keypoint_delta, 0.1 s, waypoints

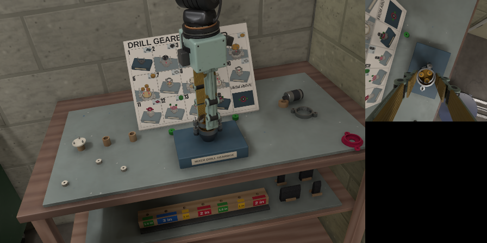R 16 502 757, 0 100 0, 32 0 -95, 55. Camera 637, -6 56 82, 99 11 0

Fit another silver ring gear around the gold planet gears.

R500510500502500493498500507
